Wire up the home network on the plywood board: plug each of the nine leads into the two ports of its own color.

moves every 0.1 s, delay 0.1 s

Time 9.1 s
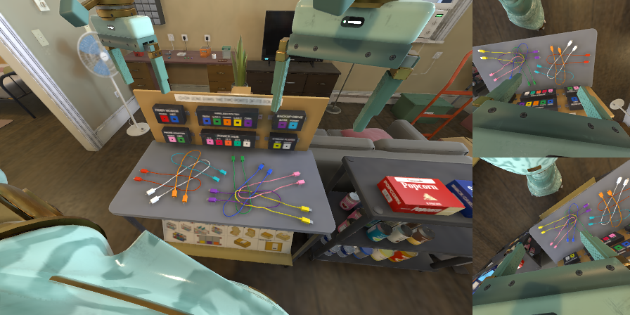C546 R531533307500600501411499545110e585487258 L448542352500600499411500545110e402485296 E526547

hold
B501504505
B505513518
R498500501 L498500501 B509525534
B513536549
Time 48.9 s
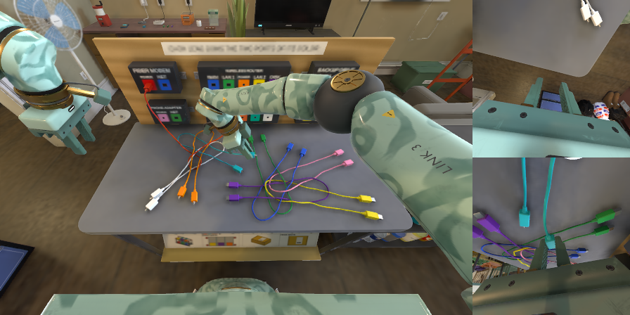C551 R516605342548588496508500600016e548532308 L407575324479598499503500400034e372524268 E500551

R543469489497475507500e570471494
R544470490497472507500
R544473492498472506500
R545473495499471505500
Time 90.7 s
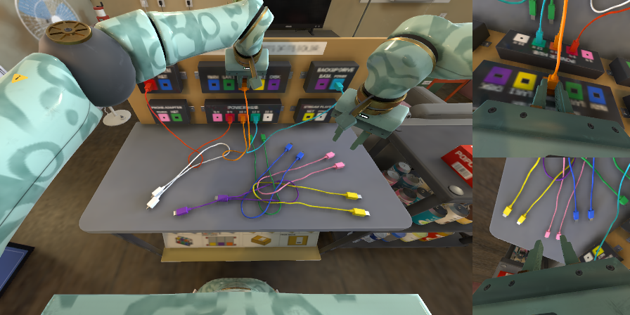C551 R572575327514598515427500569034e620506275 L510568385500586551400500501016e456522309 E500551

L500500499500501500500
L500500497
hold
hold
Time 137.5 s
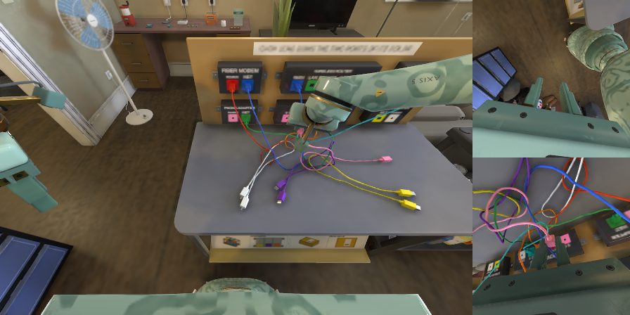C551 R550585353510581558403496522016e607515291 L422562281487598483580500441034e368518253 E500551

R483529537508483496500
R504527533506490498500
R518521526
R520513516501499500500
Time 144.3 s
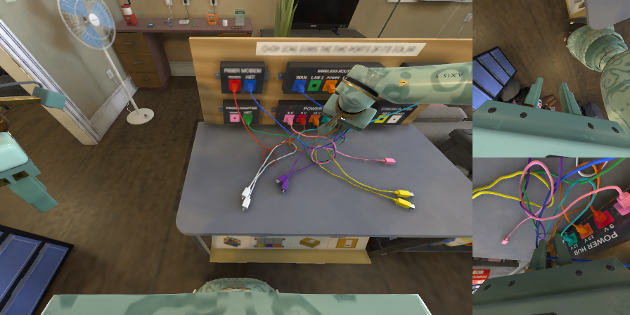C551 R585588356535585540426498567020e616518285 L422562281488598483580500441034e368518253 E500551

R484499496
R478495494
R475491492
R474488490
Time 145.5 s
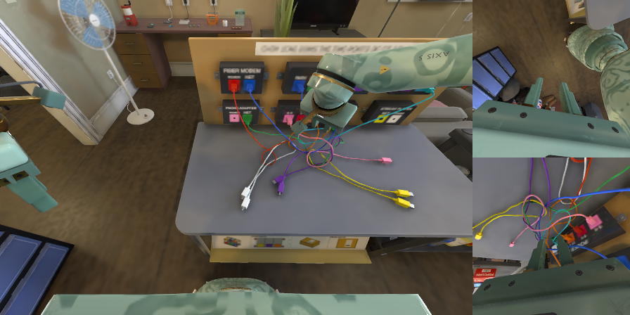C551 R565580347535585540427498568023e606510291 L422562281487598483580500441034e367518253 E500551

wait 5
R501500500
hold
hold
hold
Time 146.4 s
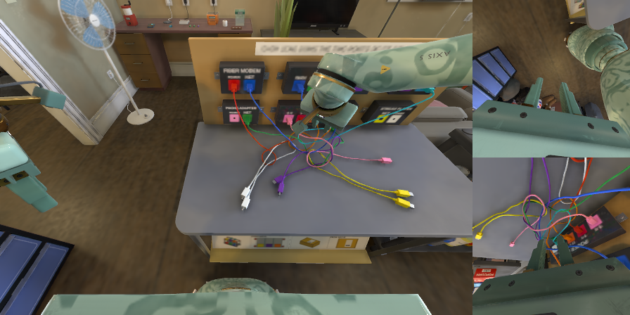C551 R565580347535585539427498568023e606510291 L422562281487598483580500441034e367518253 E500551

R504490496500500500511
R511482493
R525482491499503500500
R540489492499507499500
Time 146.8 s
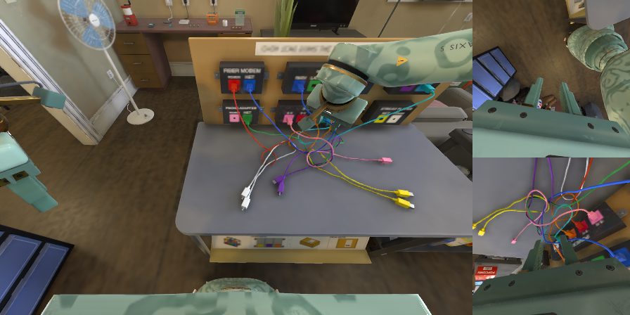C551 R569575345535585539427498569034e608508288 L422562281487598483580500441034e368518253 E500551

R549499494499513499500
R552508496499518498500
R552512498499519497500
R553515498499520496500
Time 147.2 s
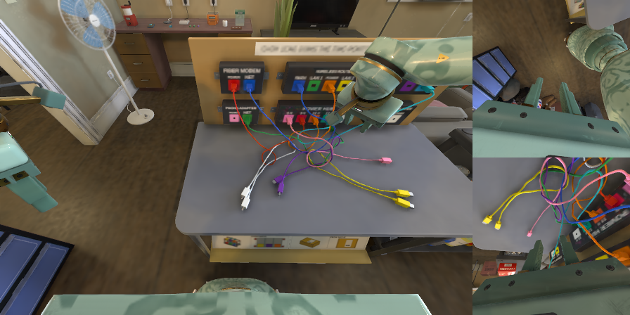C551 R593576343545585528446501584034e618510279 L422562281487598483580500441034e367518253 E500551

R552518498500520495500
R552520499501519495500
R551522499502519494500
R549524499503519493500
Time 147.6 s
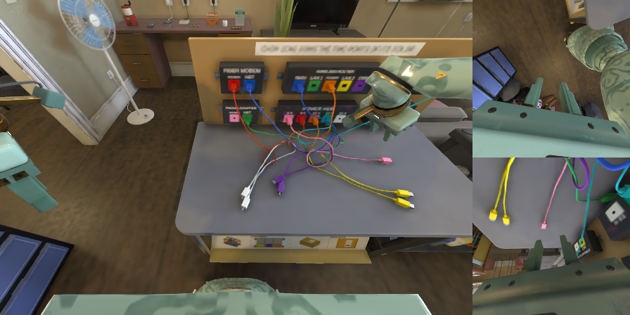C551 R616585342557581513473503596034e621515278 L422562281487598483580500441034e367518253 E500551

R547528499503518493500
R543531500503517493500
R534532500502512494500
R523530500502506496500
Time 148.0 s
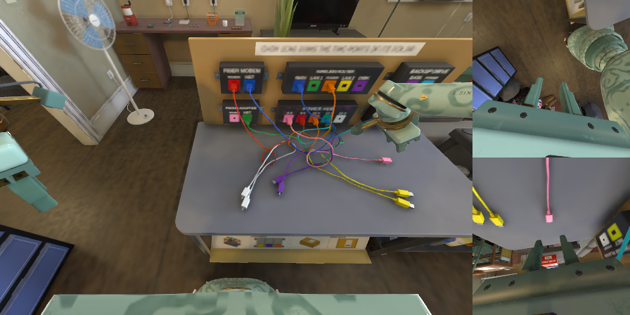C551 R633596342565576502496501600034e621521280 L422562281487598483580500441034e367518253 E500551

R512523500
R505515500
R501508500
R500504500
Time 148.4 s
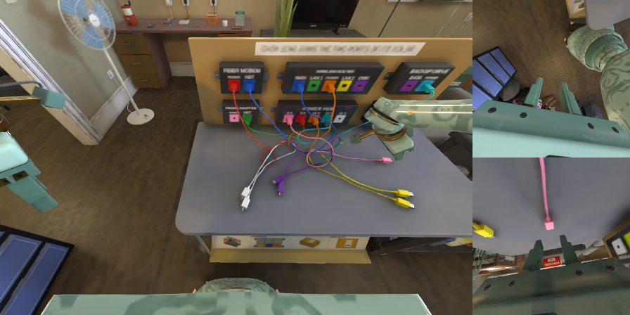C551 R638605342567574501499500600034e621528282 L422562281487598483580500441034e367518253 E500551

hold
hold
hold
R500508500500506500500
R500517501500511500500
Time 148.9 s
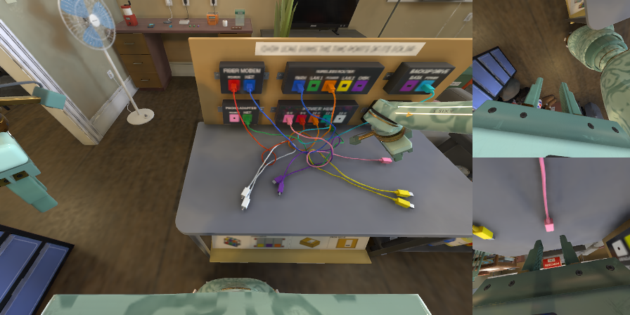C551 R638607342567574499502500600034e620529284 L422562282487598483580500441034e367518254 E500551

R500519501500508500500
R500516500
R500510499
hold
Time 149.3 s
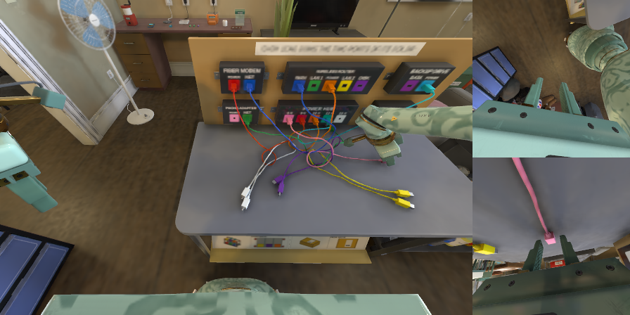C551 R638614342566574494509500600034e617534287 L422562281487598483580500441034e367518254 E500551

hold
R500500500
hold
hold
R500499500500500500466
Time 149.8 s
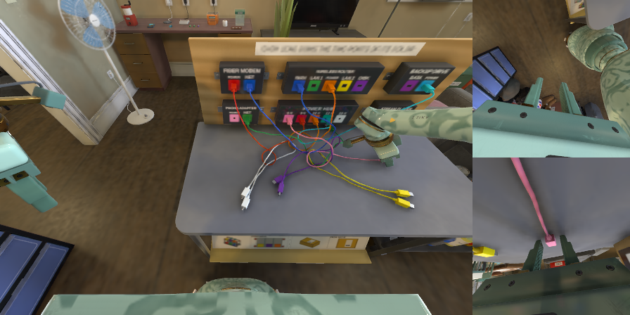C551 R638614343566575494509500600034e617534287 L422562281487598483580500441034e367518253 E500551

hold
hold
hold
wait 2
R498489497
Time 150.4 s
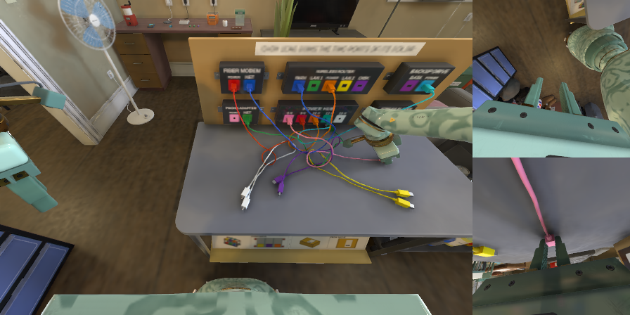C551 R638614343566575494509500600016e617534287 L422562281487598483580500441034e367518253 E500551

R494477495
R485467492500498501500
R476462488499496502500
R465462486498493504500
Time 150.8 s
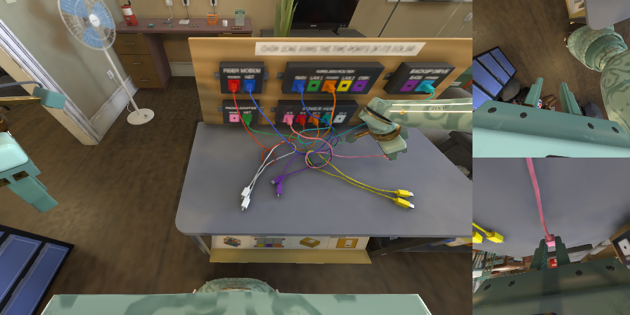C551 R633604340566575496506500600016e619528284 L422562281487598483580500441034e367518253 E500551

R457466485497489506500
R451472486496485507500
R448477487496483507500
R445482489497482507500
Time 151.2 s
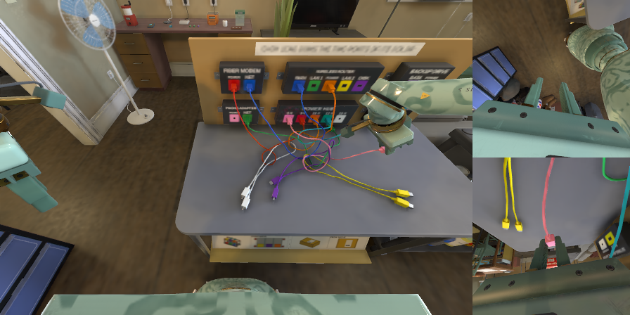C551 R611589334558581506484504599016e621516278 L422562281487598483580500441034e367518254 E500551

R444485491498481507500
R444488494498481507500
R442491496499481506500
R441494498500480505500
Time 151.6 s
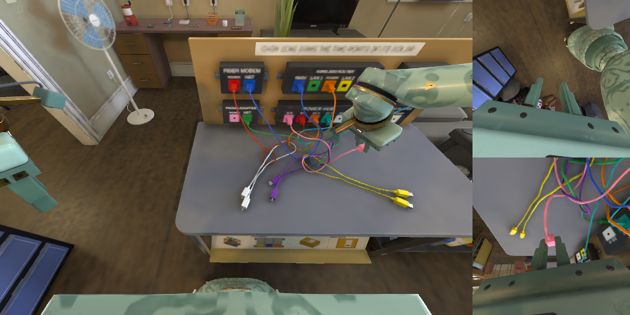C551 R590584331548586518460503592016e618512280 L422562281487598483580500441034e367518254 E500551

R440496500500480504500
R441497502501480504500
R440499503501480503500e473502523
R441501504502480502500
